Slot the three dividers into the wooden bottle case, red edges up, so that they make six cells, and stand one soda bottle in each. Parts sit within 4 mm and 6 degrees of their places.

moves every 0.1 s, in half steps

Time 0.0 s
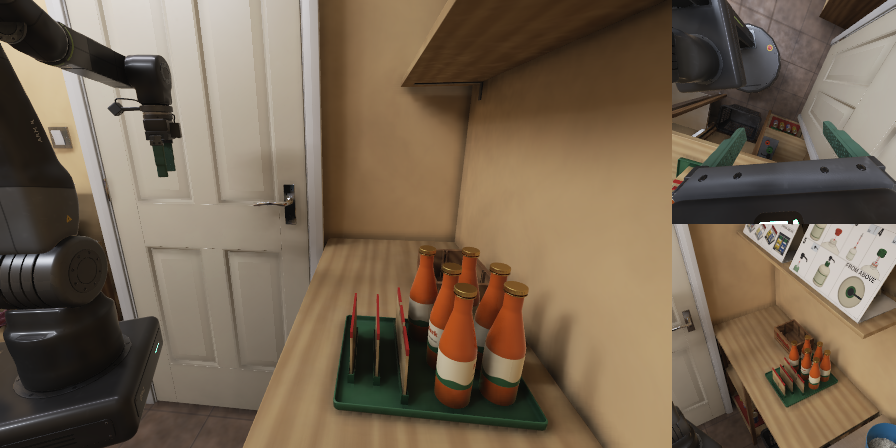C517 R391526446500600500467500594110e381447356

R502500499
B505500500
B519500500
B534500500
B543500500
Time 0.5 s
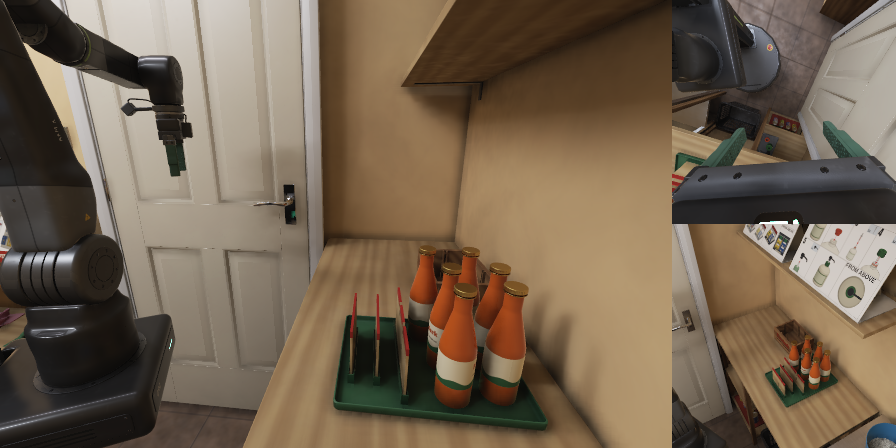C517 R401526449500600500467500594110e388447358

B542500500
B530500500
B513500500
hold
hold
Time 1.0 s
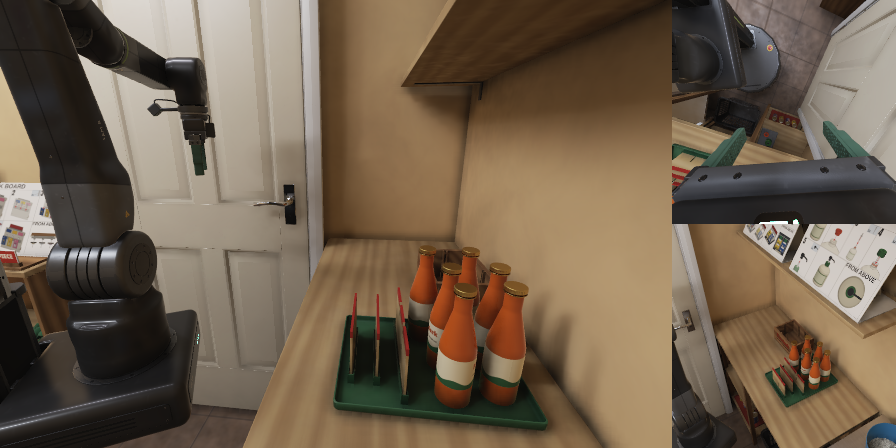C517 R411526452500600500467500594110e400447362

hold
hold
hold
hold
R503500498500500500460
R512502493501504502460
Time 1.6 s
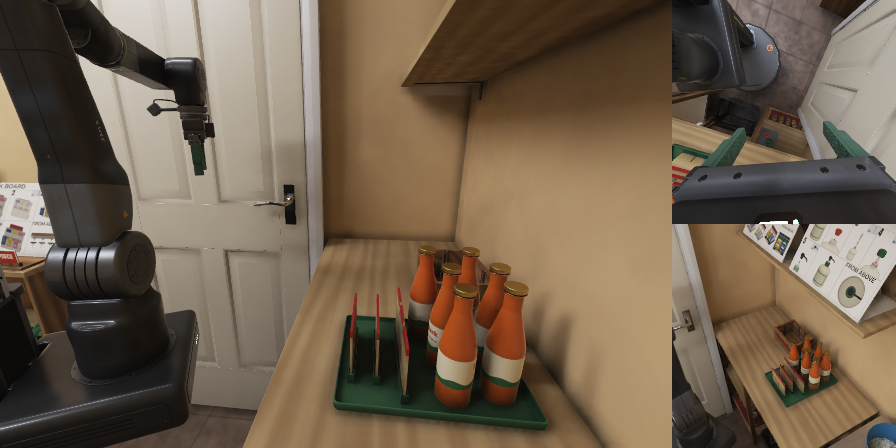C517 R410526452500600500467500594110e400447362

R526506488501510502460
R548512477504518502460
R569520469505526504460
R586524462506534505465
R594526459506538505500
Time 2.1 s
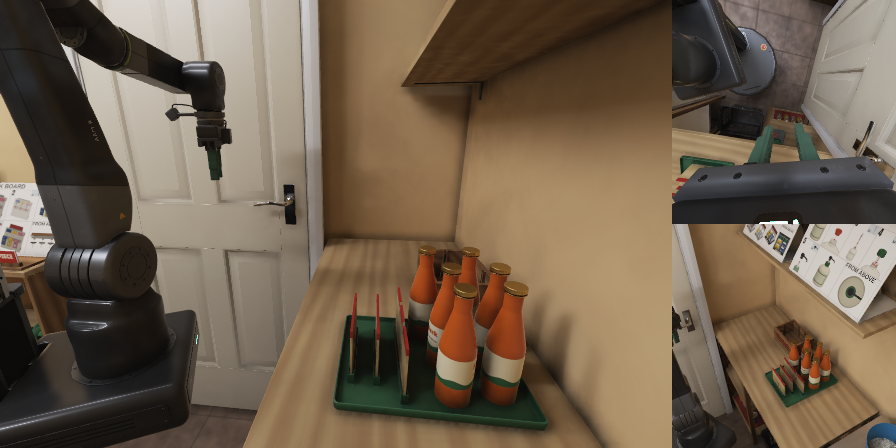C517 R425530446497600504486496599027e398447359

R597526456506538505500
R597526456505538504500
R597528456505538504500
R596528455506538505500
R595528450506538505500
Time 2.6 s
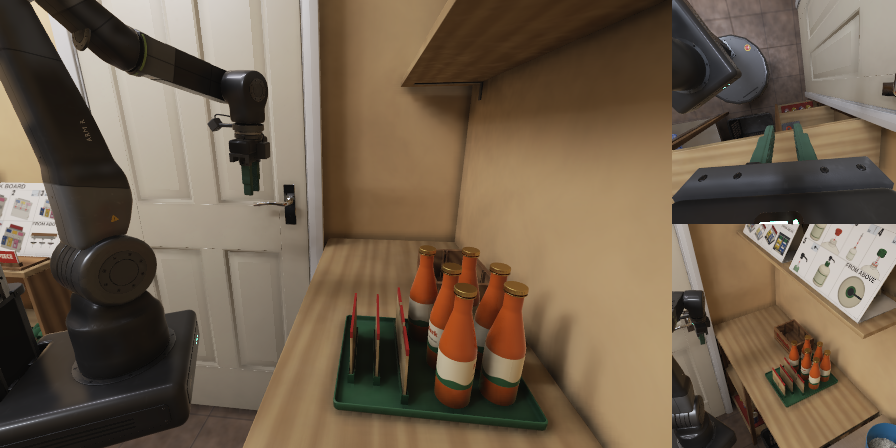C517 R450537435494599511521490597027e395447363

R593528447505538504500
R591528445504538505500
R589528442505538506500
R588528438506538505500
R586528435505538504500
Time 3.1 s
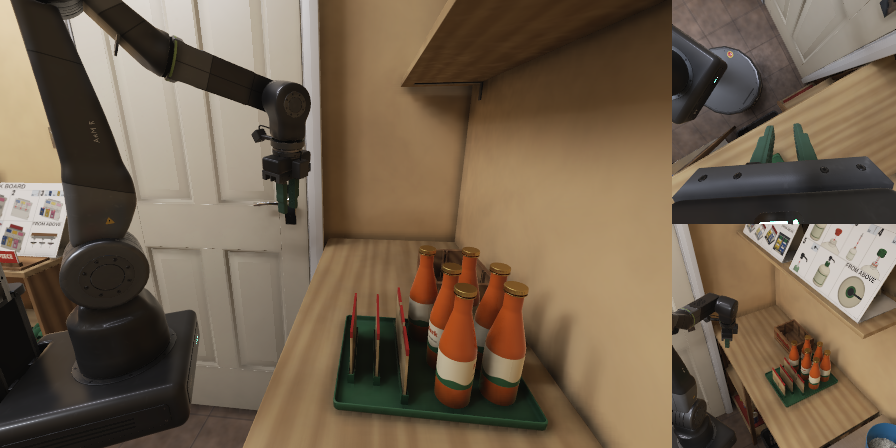C517 R472544421493598519551488585027e402447373

R581528431505538504500
R578528428505538504500
R576528424505538504500
R572528422505538506500
R566528417505538506500
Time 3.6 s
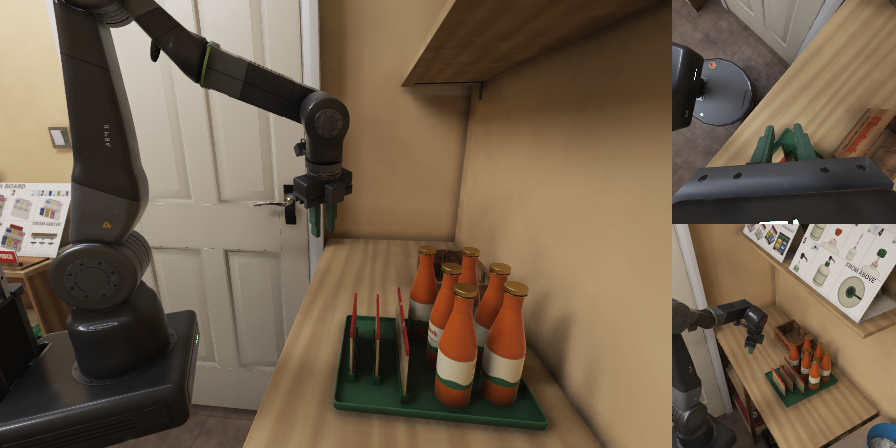C517 R495552400496596527580487559027e417448376

R562528415506538505500
R559526412505538504500
R555528410504538505500
R553528409505538506500
R553530409506538505500
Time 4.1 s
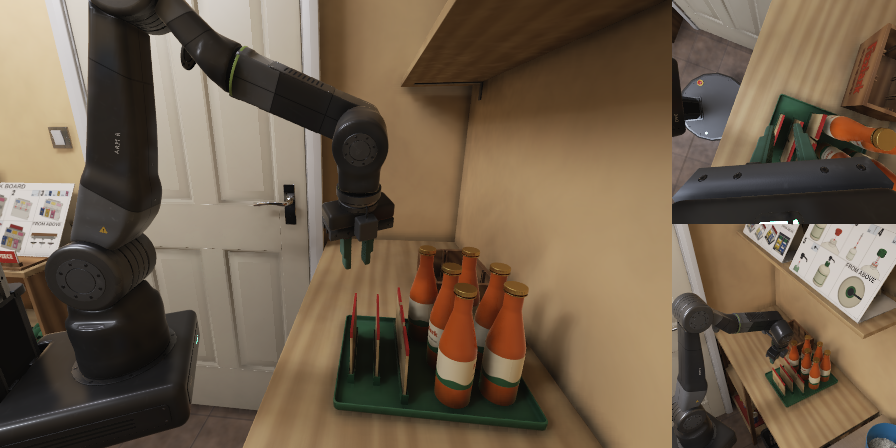C517 R511560377501594533596490527027e433452371

R553530409506538505500
R552532412505536504500
R548534420504534505500
R541536430504530505500
R527530453502522503500
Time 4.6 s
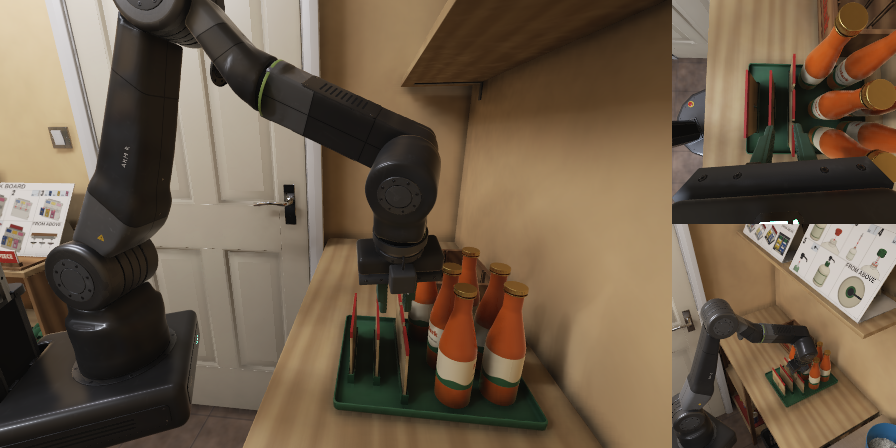C517 R524569355507593537600494495027e449459361

R514522475501514502500
R502512493500508500500
hold
hold
hold
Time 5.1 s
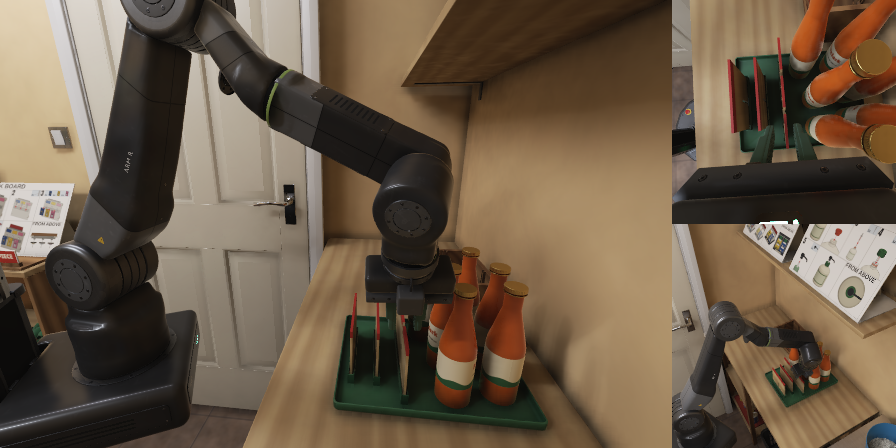C517 R526572351509593537599495488027e452461359

hold
hold
R496496501
hold
hold
R497498502
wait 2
R498504501
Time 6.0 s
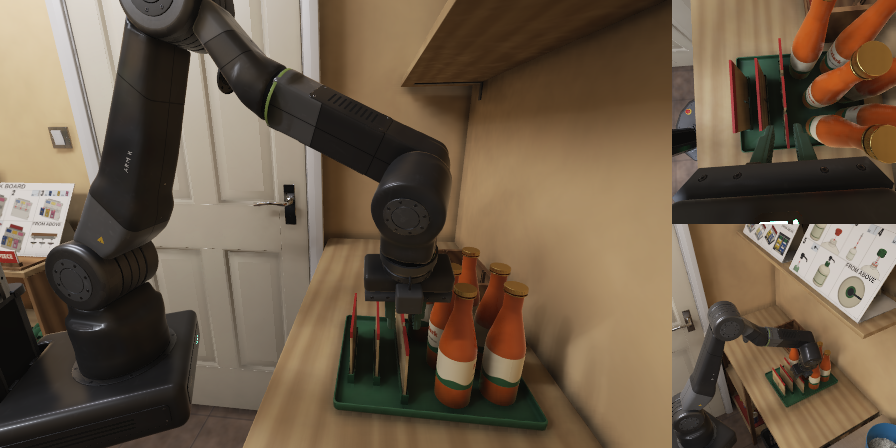C517 R526572351509593537599495488027e452461360

R498512504
R499524506
R499534508
R500538510
R500536510
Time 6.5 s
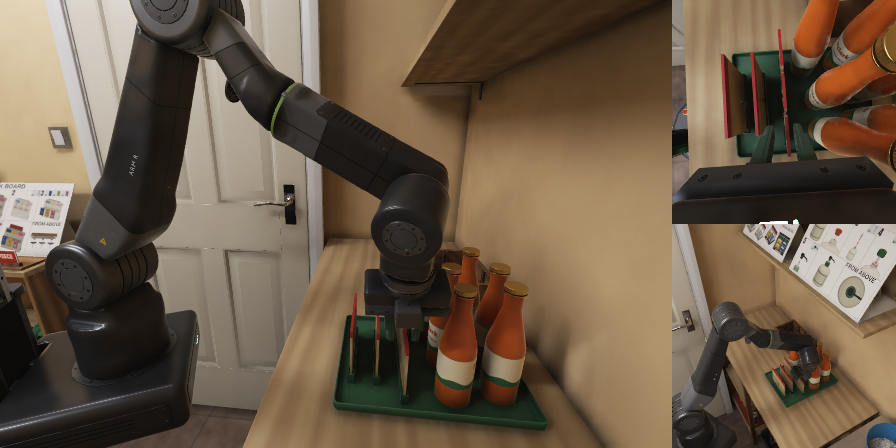C517 R526579353509593537599495488027e456463359

R500526507
R499516506500500497473
hold
R498502501
R497500500
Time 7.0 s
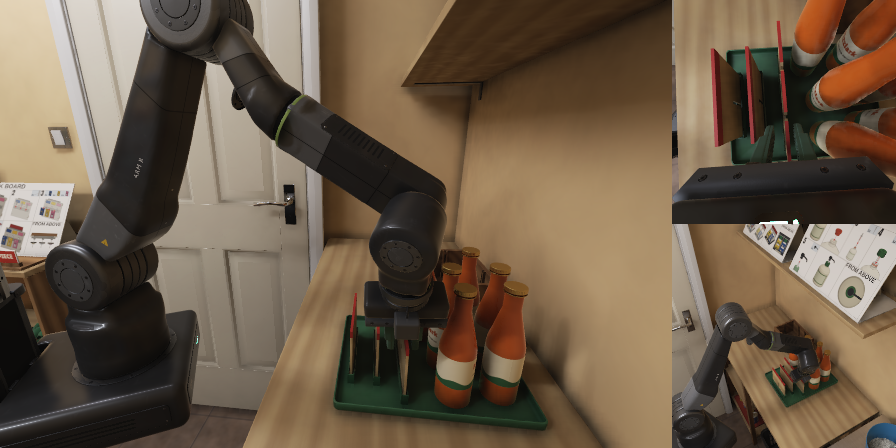C517 R527583354510592537599494488027e458465359

hold
hold
hold
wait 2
R497486502
R497470502
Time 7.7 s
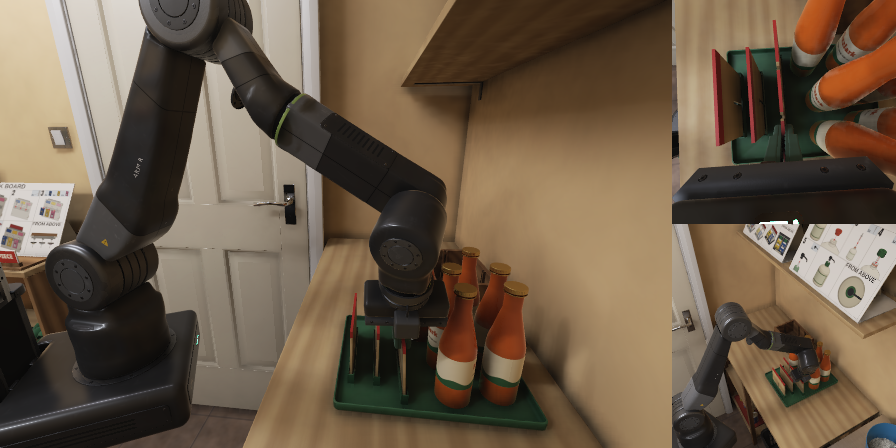C517 R526582354510592537599494488003e458464359

R495454506
R496448515
R497454537
R501462562
R503462585
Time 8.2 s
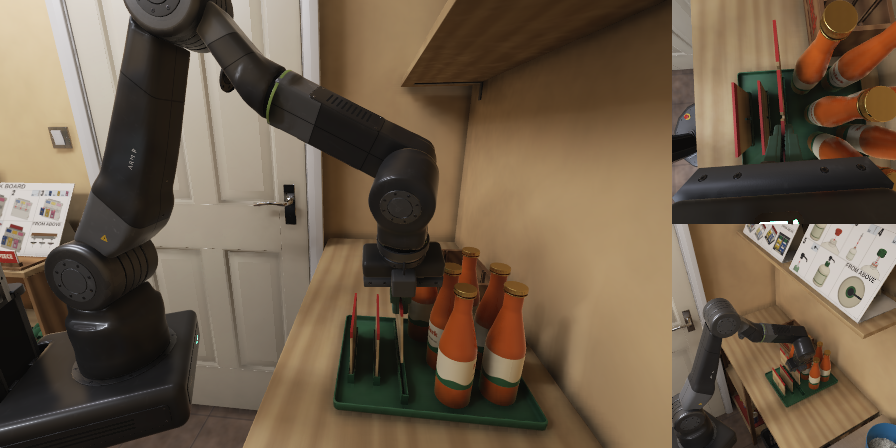C517 R526572361510593537599494488003e451460364

R505456598
R507452604501498502500
R507454604
R514456604501498502500
R523458602
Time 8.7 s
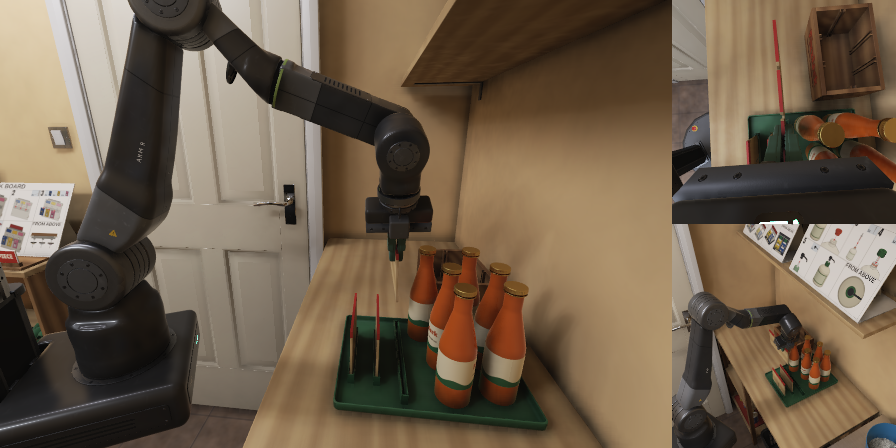C517 R530559391508593536599496489003e445457375

R543464595501498502500
R562470584501498502500
R581480567
R595488552501498502500
R603498536502498503500
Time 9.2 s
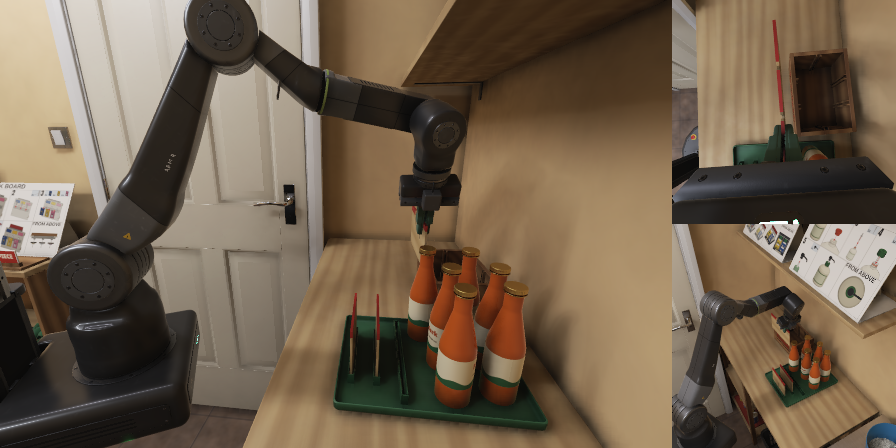C517 R550553410505593537600498491003e457464383

R605504522
R600510511
R586514506500498500500
R558520505
R530520503
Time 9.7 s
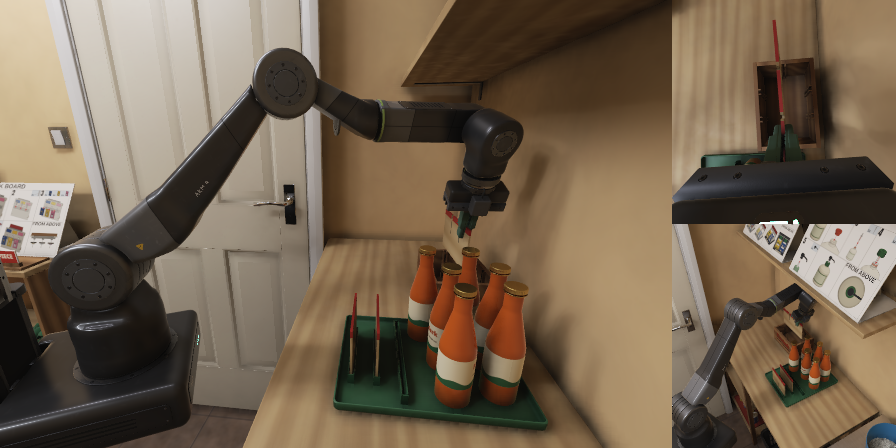C517 R571557413503593537600500492003e478482387

R508510501502500499500
hold
hold
hold
R497502500
R496506498500502500500
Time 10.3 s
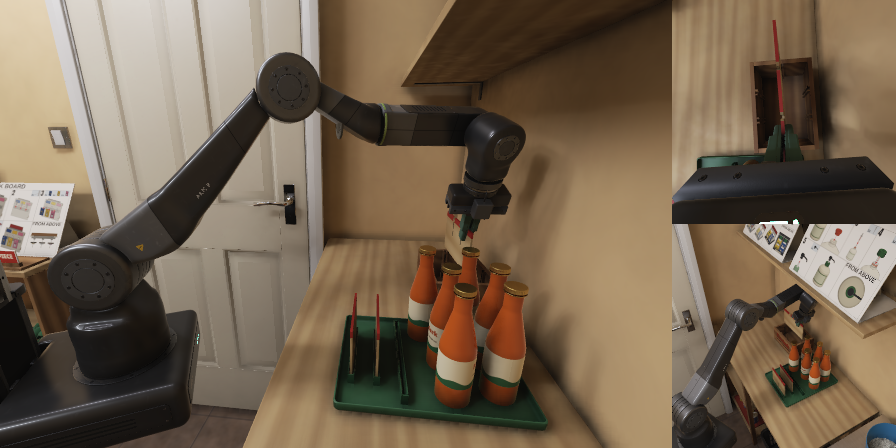C517 R573559413503593537600500492003e479484387

R498512497
R498514497
R497518500
R497522500
R497534500
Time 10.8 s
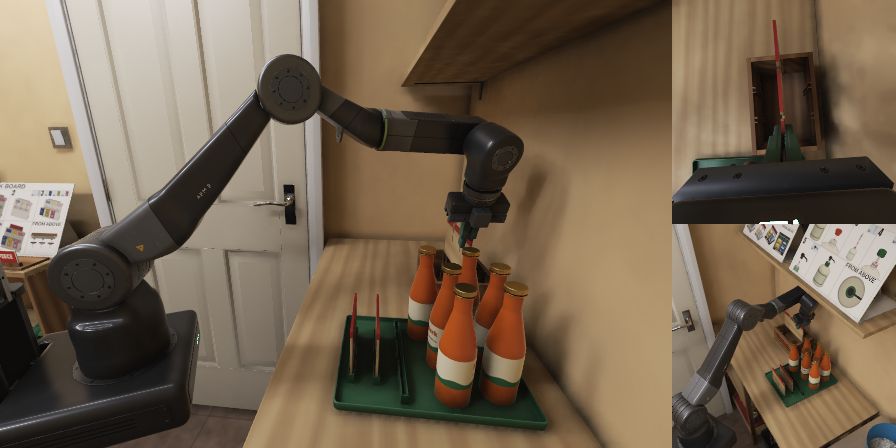C517 R573564412503593537600500491003e480484387

R497546500
R497556500
R498558501502500499500
R497552500
R497540500
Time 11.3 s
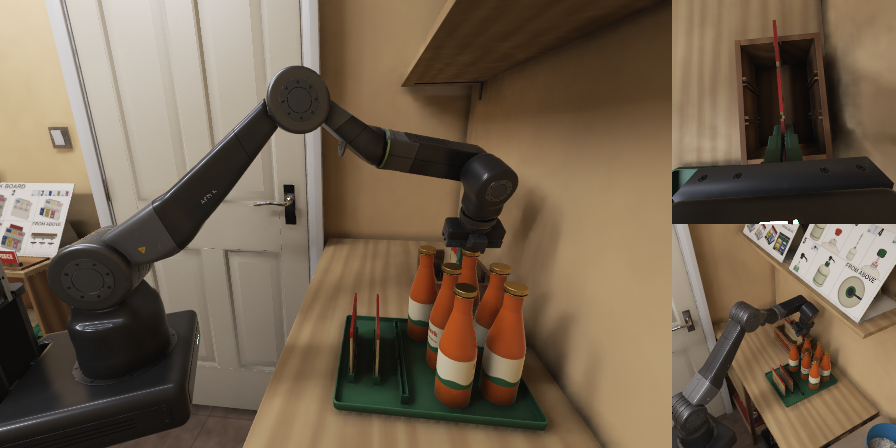C517 R573578412504592538600500491003e483488387

R497528500
R498518501
R498508501500500500500
hold
R497500500
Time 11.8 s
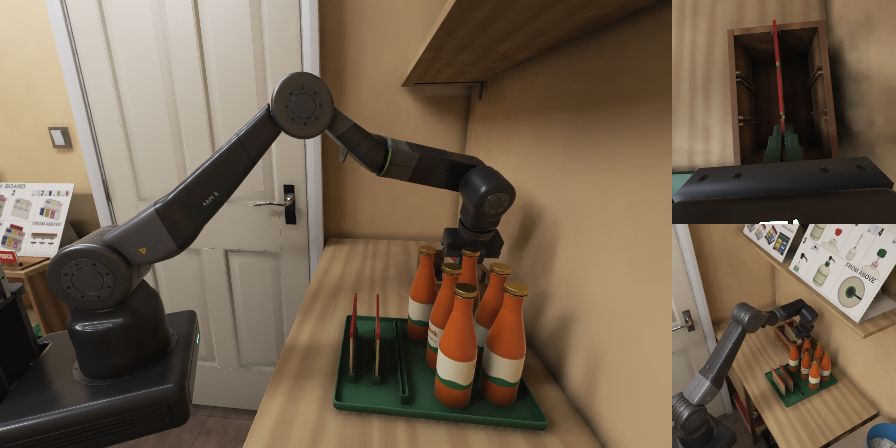C517 R573583412504593538600499491003e485490388

hold
R497500500500500500521
hold
hold
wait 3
R497496500
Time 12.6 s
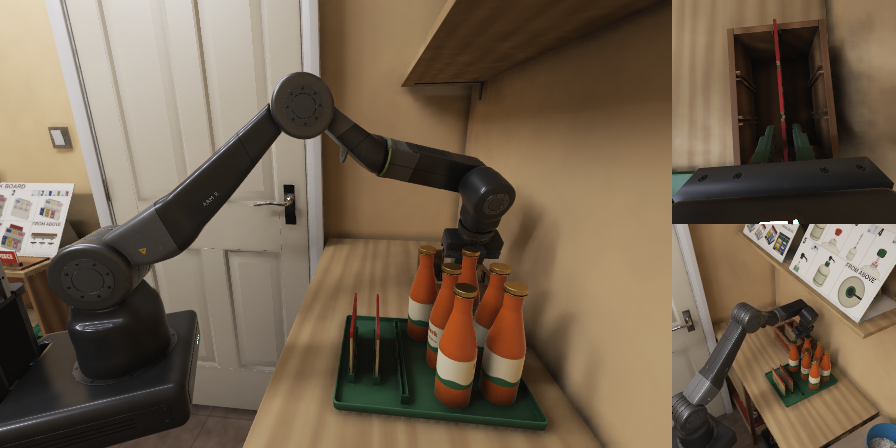C517 R573583412504593538600500491024e485490388

R498486501
R497472500498500501500
R492448499493500500500
R482432496486500501500
R463440497484502502500
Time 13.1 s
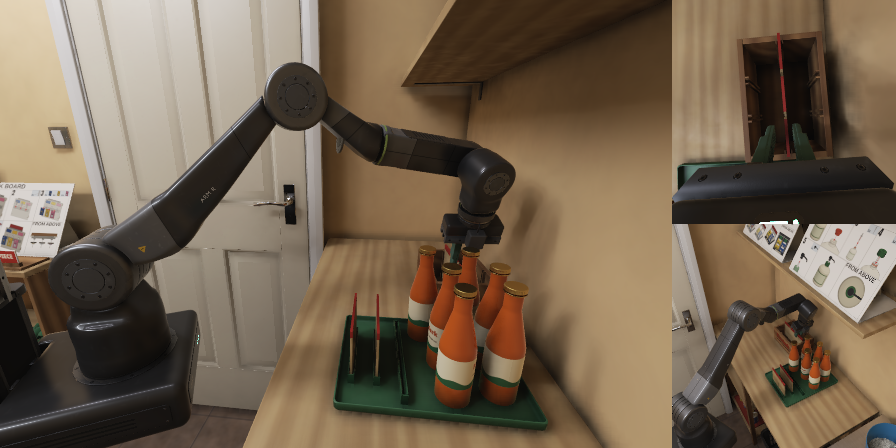C517 R571573412503594533600500491024e481486389

R443460497484502502500
R420480496481500501500
R402490495478500504500
R392498492477502502500
R391498486477502502500
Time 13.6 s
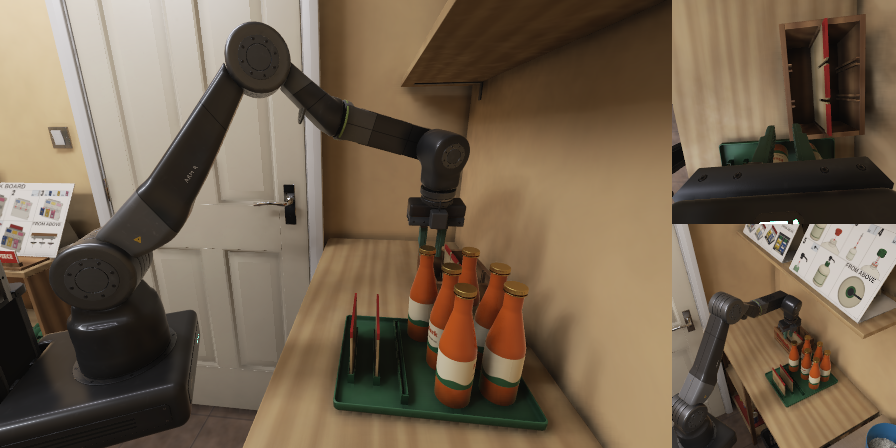C517 R550568410502599515599500490024e464471391

R389498474475500503500
R396498460475500503500
R407498441476500505500
R417498424478502504500
R425500414475502503500
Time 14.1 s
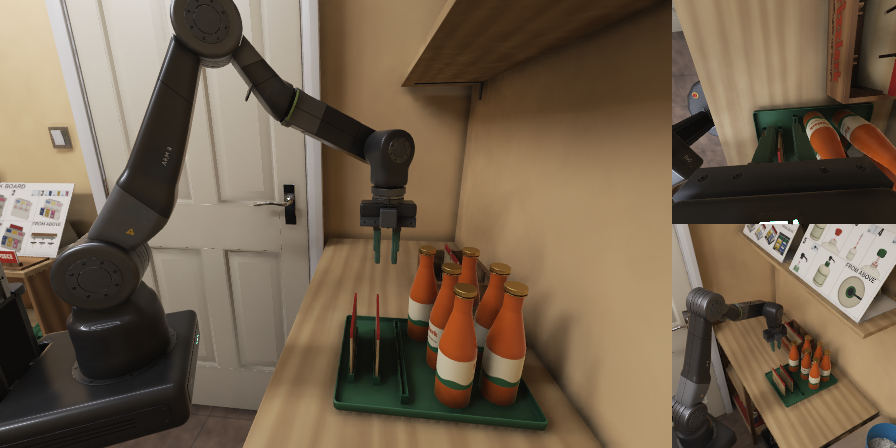C517 R524568398500600494599500489024e447459389

R429502410475502503500
R437508417478500504500
R447512427481500501500
R463516450486500501500
R478518474491500502500
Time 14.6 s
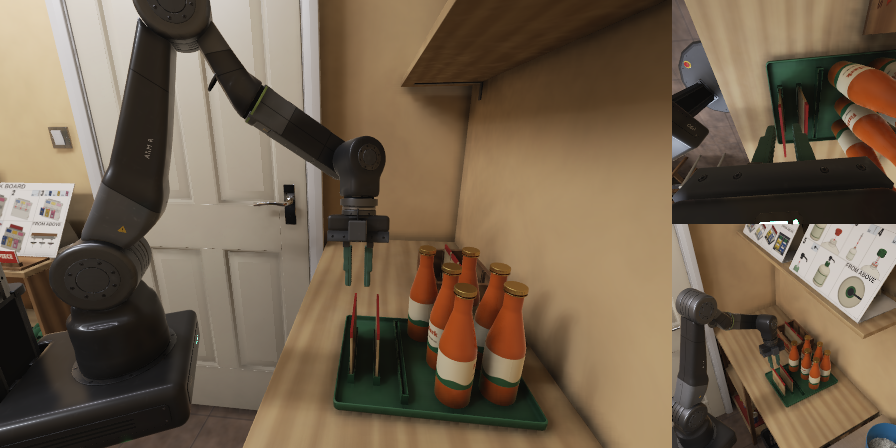C517 R509570378498597476599499489024e439455384

R491512492
hold
hold
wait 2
R499500498
R500500497
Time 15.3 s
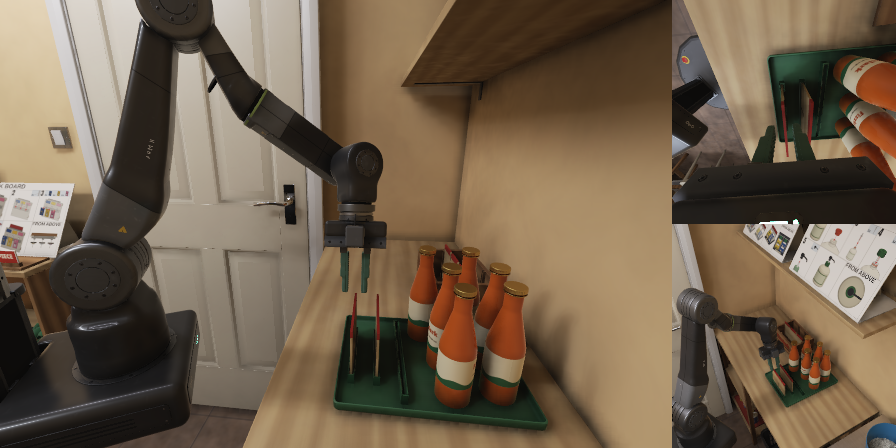C517 R508572377497597475599500489024e440455384

R500500497498502501500
hold
R497500500500500500500
R497498500
R497502500
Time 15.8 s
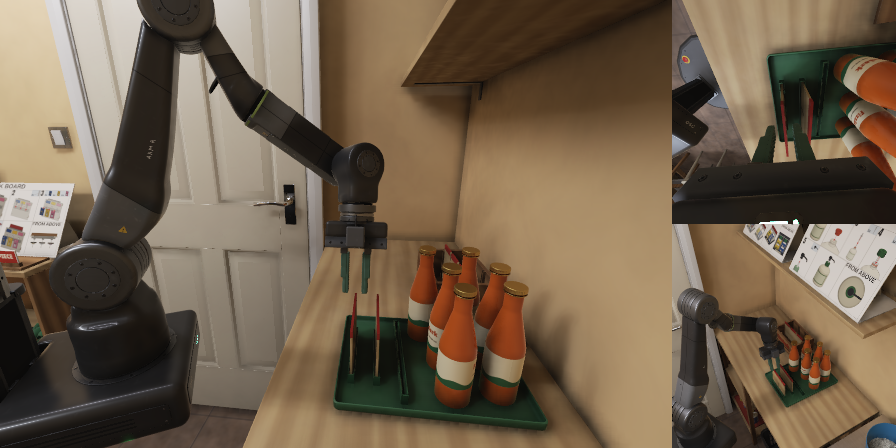C517 R508572377497597474599500488024e441456384

R499508498
R498520497
R496532495
R498540494
R498542494
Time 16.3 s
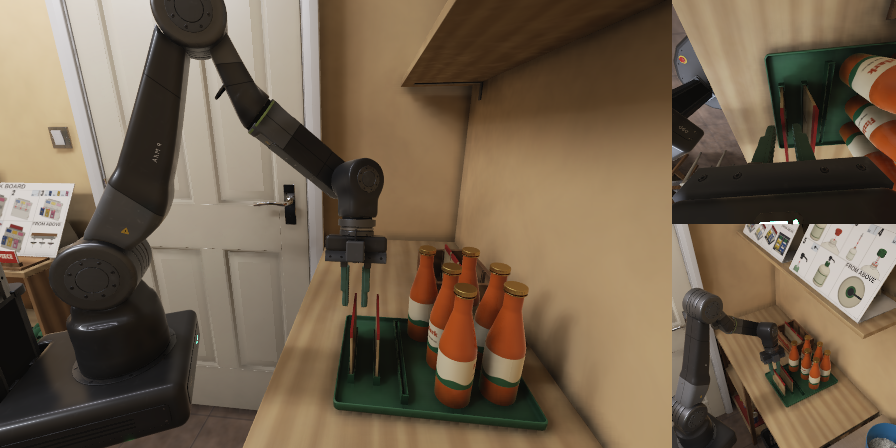C517 R508580376497597474599500488024e445458385

R498536494
R496524495
R498512497500500497476
R497506500
R497502500
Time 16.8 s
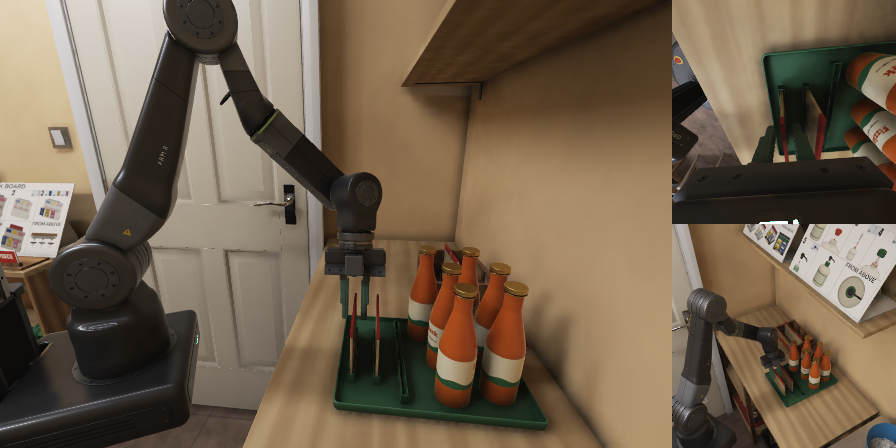C517 R508585375498597474599499488024e448459386

hold
hold
hold
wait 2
R497486500
R499470498500498500500
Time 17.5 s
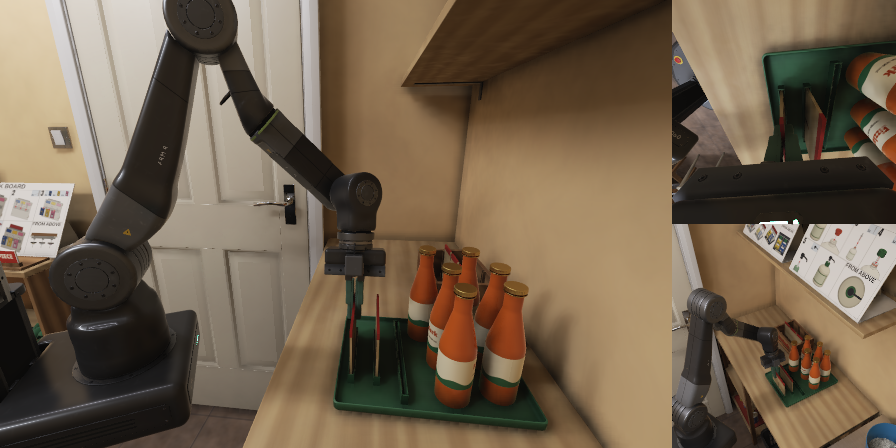C517 R508584375498597474599499488003e448459386

R500446500500490500500
R500426500500482500500
R500410503500472500500
R502406506500466500500
R504406509500462500500
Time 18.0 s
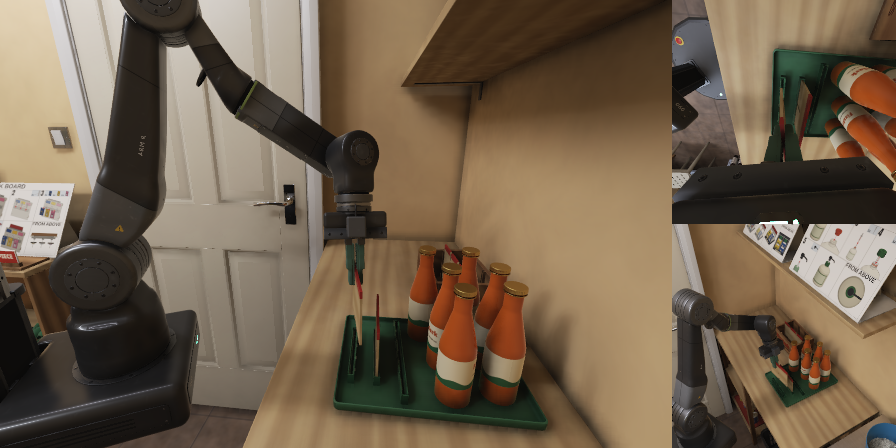C517 R509565375503597475600499508003e434453382

R507410517498462501500
R512426526498466501500
R517446537500470500500
R523474552500472500500
R527492567500470500500
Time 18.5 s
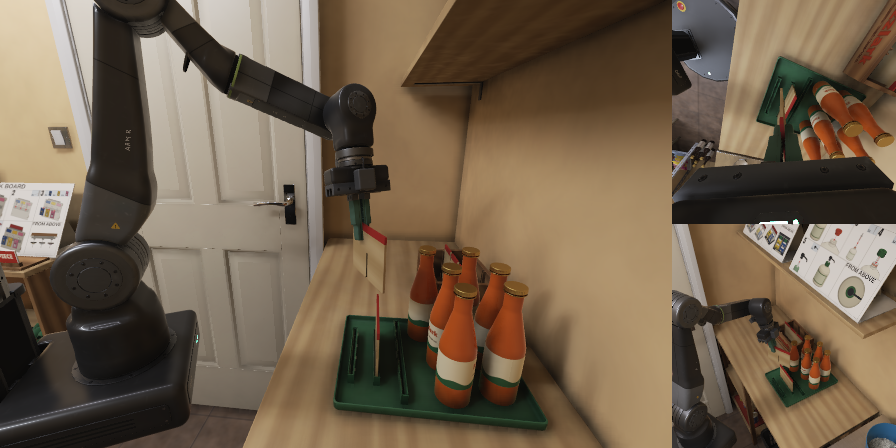C517 R513548384510597476593500538003e426450381

R535504578500466500500
R539504583502464499500
R543504585502462499500
R546504583502462499500
R552504578500462500500
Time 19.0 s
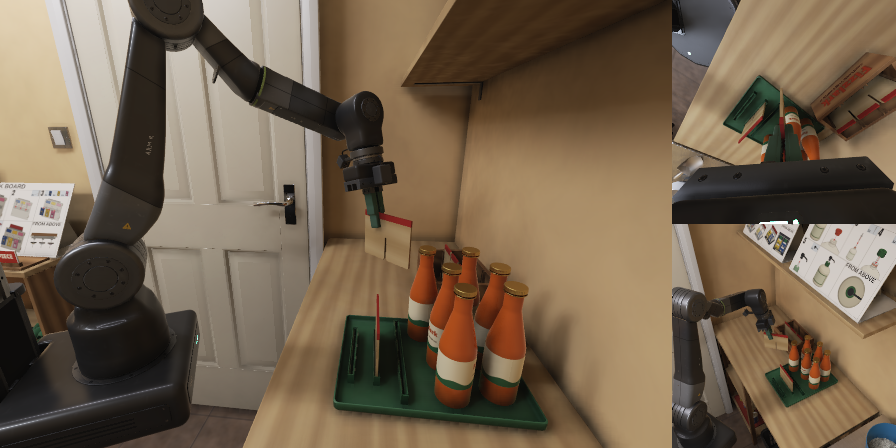C517 R524549406517597481575500566003e434454390

R559504573500462500500
R567504568502462499500
R574504557502462499500
R580502545502462499500
R584504537502462499500
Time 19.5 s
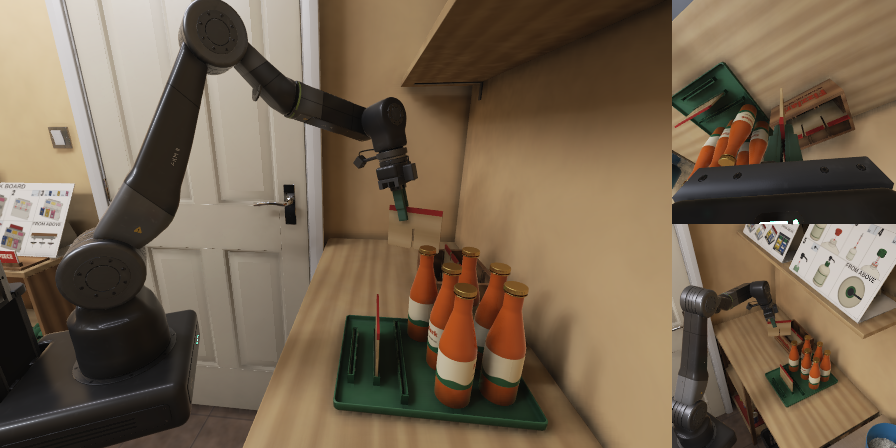C517 R542551423522597488547500588003e448462400

R586506533502462499500
R586508533499462498500
R582512531499464498500
R573518528502468499500
R550520518502476499500
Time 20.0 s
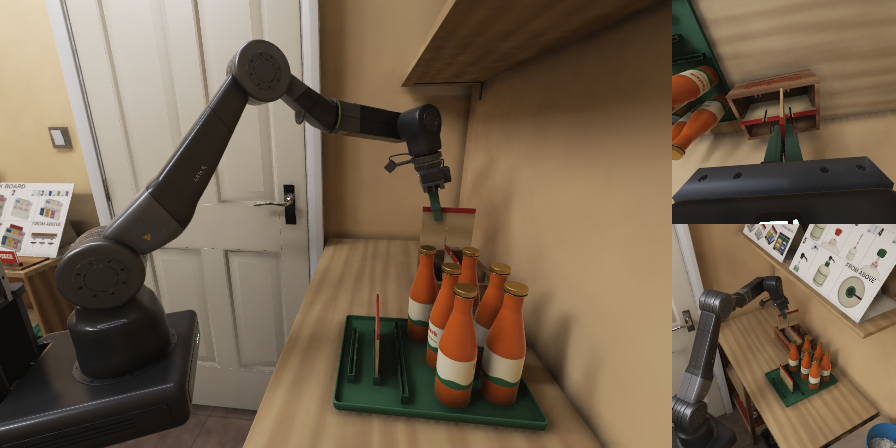C517 R565554432525597496516500599003e465476406

R526518508502484499500
R508510504
hold
hold
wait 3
R496496498
